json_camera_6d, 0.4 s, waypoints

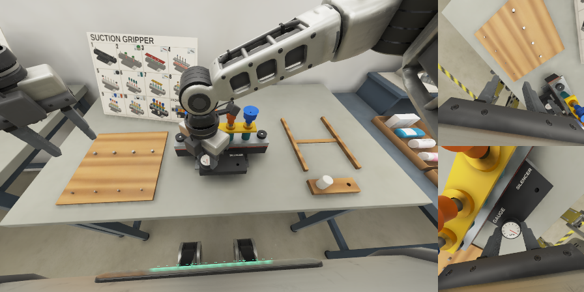R -34 37 407, 0 61 79, 78 49 -38, 40. L -286 -10 284, 0 61 79, 73 -54 42, 51. Base. Head -3 52. Camera 422, 0 -61 -79
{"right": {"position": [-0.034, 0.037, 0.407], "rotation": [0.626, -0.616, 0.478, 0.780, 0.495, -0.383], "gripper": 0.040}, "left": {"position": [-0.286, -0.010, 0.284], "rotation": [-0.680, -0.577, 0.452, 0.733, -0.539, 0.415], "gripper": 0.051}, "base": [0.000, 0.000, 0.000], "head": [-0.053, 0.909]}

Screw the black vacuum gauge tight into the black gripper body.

{"right": {"position": [-0.034, 0.038, 0.408], "rotation": [0.654, -0.597, 0.464, 0.756, 0.517, -0.401], "gripper": 0.050}, "left": {"position": [-0.286, -0.010, 0.284], "rotation": [-0.680, -0.578, 0.451, 0.733, -0.539, 0.414], "gripper": 0.051}, "base": [0.000, 0.000, 0.000], "head": [-0.053, 0.908]}
